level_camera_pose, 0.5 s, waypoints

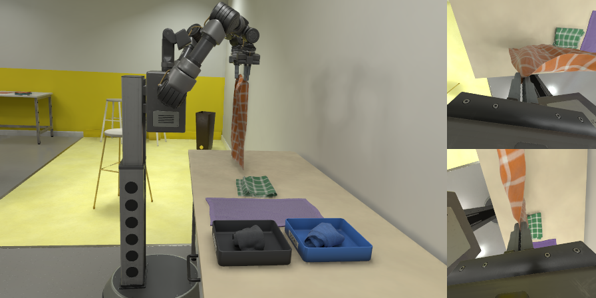R 117 48 1864, -3 98 17, 99 0 14, 2. L 78 48 2132, 2 99 -14, -12 -13 -98, 6. Base. Camera 1385, 1 22 98, 100 -5 0
R529512716497598517599500514002 L519512783502599486488487402006 B500500500

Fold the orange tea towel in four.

R524512715498598517599499514000 L514513783503599487487488402005
